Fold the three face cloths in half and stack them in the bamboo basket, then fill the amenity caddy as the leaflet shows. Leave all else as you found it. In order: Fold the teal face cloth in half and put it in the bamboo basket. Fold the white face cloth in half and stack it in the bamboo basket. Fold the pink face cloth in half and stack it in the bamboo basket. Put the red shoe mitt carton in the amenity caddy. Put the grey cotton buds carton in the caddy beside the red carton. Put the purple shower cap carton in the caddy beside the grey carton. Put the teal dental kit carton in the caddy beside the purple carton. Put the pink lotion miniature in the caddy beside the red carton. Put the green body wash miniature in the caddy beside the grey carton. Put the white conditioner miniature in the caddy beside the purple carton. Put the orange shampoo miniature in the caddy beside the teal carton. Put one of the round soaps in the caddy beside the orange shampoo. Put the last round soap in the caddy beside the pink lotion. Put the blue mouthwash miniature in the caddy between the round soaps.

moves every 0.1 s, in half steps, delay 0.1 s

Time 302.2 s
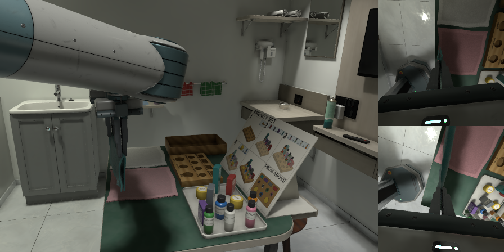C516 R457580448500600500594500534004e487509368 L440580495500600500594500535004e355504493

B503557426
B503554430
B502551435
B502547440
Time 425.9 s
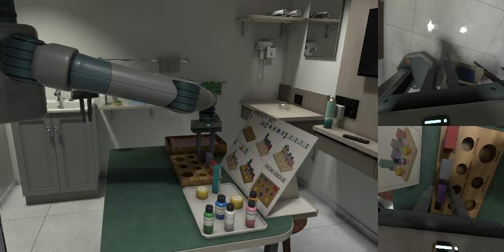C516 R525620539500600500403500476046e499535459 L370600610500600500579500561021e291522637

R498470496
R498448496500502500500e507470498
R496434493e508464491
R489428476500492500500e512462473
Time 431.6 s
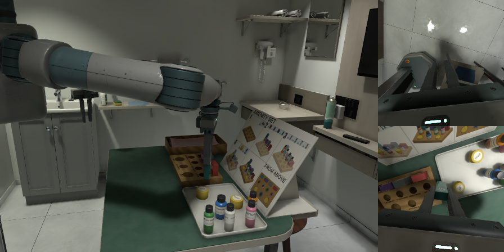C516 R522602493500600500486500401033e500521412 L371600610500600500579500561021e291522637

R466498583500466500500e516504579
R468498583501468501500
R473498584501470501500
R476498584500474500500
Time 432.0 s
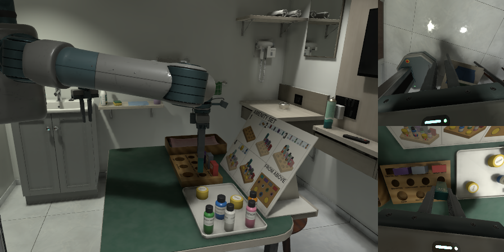C516 R517602508500600500506500400033e502522425 L371600610500600500579500561021e291522637

R478498587501480499500
R481498587501486499500
R484498587501490499500
R484500587500492500500e498500592
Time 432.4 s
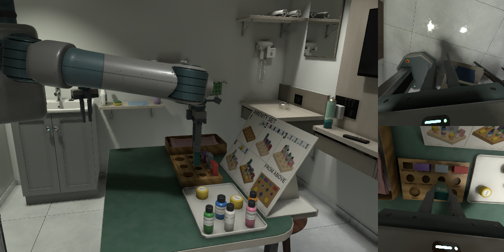C516 R514602523500600500517500401033e503523439 L371600610500600500579500561021e291522637

R487500587501492499500
R491498588501492499500
R497498588501492499500
R505498585
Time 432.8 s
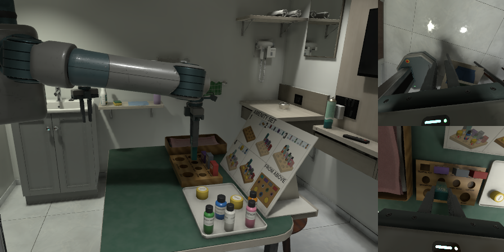C516 R512603539500600500521500402033e502523455 L370600610500600500579500561021e291522637

R522500576501496499500
R540500565
R547502550
R543506536
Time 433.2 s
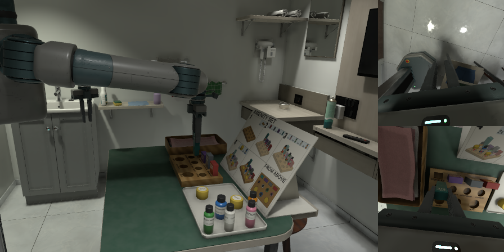C516 R518603551499600500523500403033e499524468 L370600610500600500579500561021e291522637

R529514519
R513518507
R503514500
R500508497
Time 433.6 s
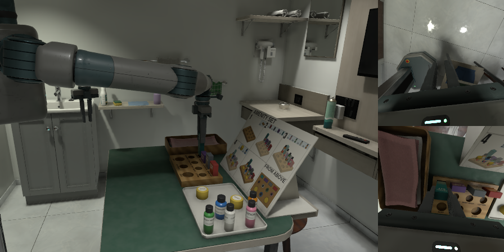C516 R521606554500600500523500403033e498526472 L370600610500600500579500561021e291522637

hold
hold
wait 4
R500498494
hold
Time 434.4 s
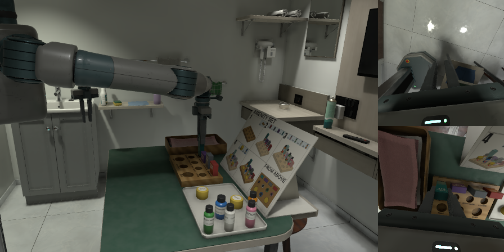C516 R521606554500600500523500403033e497526472 L370600610500600500579500561021e291522637

hold
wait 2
R499498499
hold
R499502499
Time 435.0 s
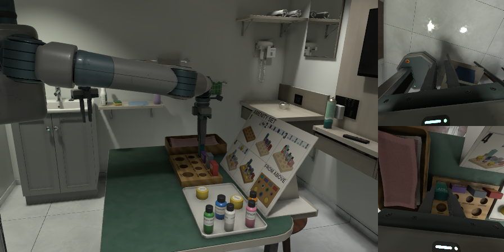C516 R521606554500600500523500403033e498527472 L370600610500600500579500561021e291522637

R499504499
R499508499
R500506497
R498504496
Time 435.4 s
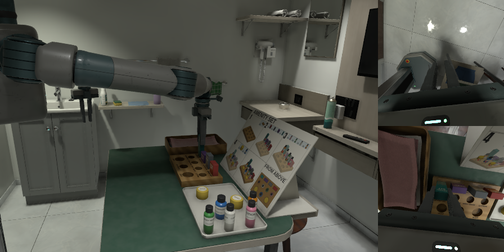C516 R521608554500600500523500403033e497527472 L370600610500600500579500561021e291522637

hold
hold
hold
R500504497e497498511
R500512497
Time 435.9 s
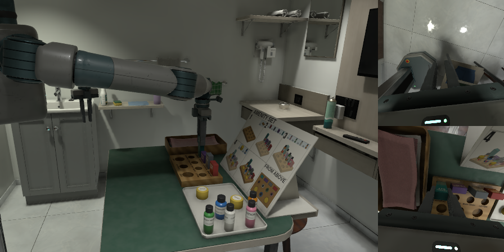C516 R521608554500600500523500403033e497527472 L370600610500600500579500561021e291522637

R499514499
R499514499
R500512497500500500500
R500508497
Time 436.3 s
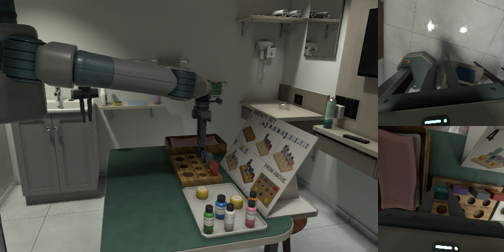C516 R521611554500600500523500403033e497528473 L370600610500600500579500561021e291522637

hold
R498500496
hold
hold
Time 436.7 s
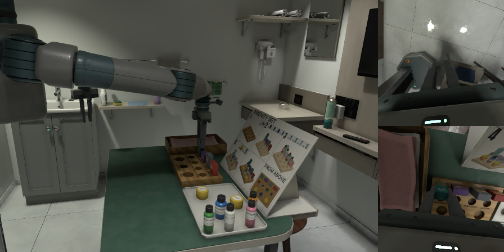C516 R521611554500600500523500403033e497528473 L370600610500600500579500561021e291522637

R498500496500500500511
R500498497
R500496497
hold
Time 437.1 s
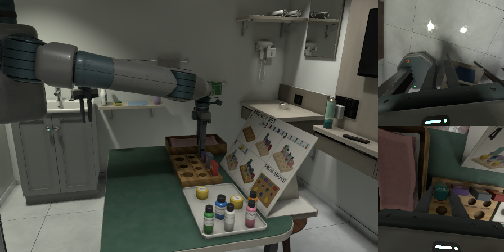C516 R521612554500600500523500403044e497529473 L370600610500600500579500561021e291522637

hold
hold
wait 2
R500482497
R498464496
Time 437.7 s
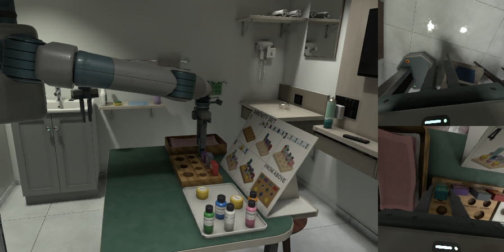C516 R521611554500600500523500403044e497528473 L370600610500600500579500561021e291522637

R497438492
R495426482
R486432451
R481452418e524474416
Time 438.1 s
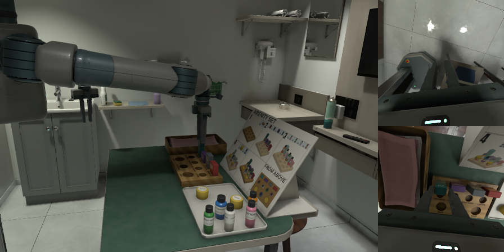C516 R521601552501600500523500403044e499523468 L370600610500600499579500561021e291522637

R488474393500498503500e525480397
R505488381500496503500
R518498379500494503500
R523500379499492501500
